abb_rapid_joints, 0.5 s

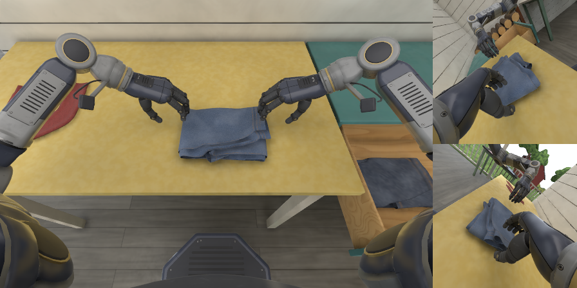R joints 60 72 -76 88 118 -80 -64, 451 -166 890, 0 26 -97, 1 97 26, 63, tips 15 8 124, 21 86 125, 4 86 125, -13 86 122, -28 88 109. L joints 54 70 -73 91 110 -79 -56, 451 126 891, 0 -21 -98, 0 98 -21, 55, tips 15 -13 125, 21 -82 125, 4 -84 125, -13 -85 122, -27 -84 111. Torso joints 467. Base. Head 0 58. Camera 102 0 1313, 53 0 -85, 0 -100 0
T_ROB_R: MoveAbsJ [59.9,71.6,-75.8,88.4,117.7,-79.7,-64.4], vmax, fine, tool0;
T_ROB_R: g_MoveTo 63.0;
T_ROB_R: Set_thumb [15.0,7.8,124.3];
T_ROB_R: Set_index [21.2,85.6,125.4];
T_ROB_R: Set_middle [3.8,86.2,125.3];
T_ROB_R: Set_ring [-12.9,85.8,121.7];
T_ROB_R: Set_little [-27.5,87.9,108.9];
T_ROB_L: MoveAbsJ [53.6,69.7,-72.6,91.5,110.1,-78.9,-56.2], vmax, fine, tool0;
T_ROB_L: g_MoveTo 55.3;
T_ROB_L: Set_thumb [15.4,-12.8,124.5];
T_ROB_L: Set_index [21.1,-82.3,125.3];
T_ROB_L: Set_middle [4.0,-83.9,125.4];
T_ROB_L: Set_ring [-12.7,-85.4,121.8];
T_ROB_L: Set_little [-26.7,-83.9,110.6];
Set_torso [466.9];
Set_base [0.0,0.0,0.0];
Set_head [0.0,58.0];

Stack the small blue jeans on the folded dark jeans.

T_ROB_R: MoveAbsJ [56.4,70.9,-76.7,90.2,114.8,-75.7,-61.2], vmax, fine, tool0;
T_ROB_R: g_MoveTo 57.4;
T_ROB_R: Set_thumb [15.0,10.7,124.3];
T_ROB_R: Set_index [21.2,82.8,125.4];
T_ROB_R: Set_middle [3.8,83.4,125.3];
T_ROB_R: Set_ring [-12.8,83.5,121.7];
T_ROB_R: Set_little [-27.5,85.9,108.9];
T_ROB_L: MoveAbsJ [49.7,69.7,-75.4,93.0,106.7,-74.7,-52.4], vmax, fine, tool0;
T_ROB_L: g_MoveTo 54.7;
T_ROB_L: Set_thumb [15.2,-12.1,124.5];
T_ROB_L: Set_index [21.1,-80.8,125.3];
T_ROB_L: Set_middle [4.0,-82.2,125.4];
T_ROB_L: Set_ring [-12.7,-82.4,121.8];
T_ROB_L: Set_little [-26.7,-82.5,110.0];
Set_base [-0.2,0.0,0.0];
Set_head [-0.1,57.9];
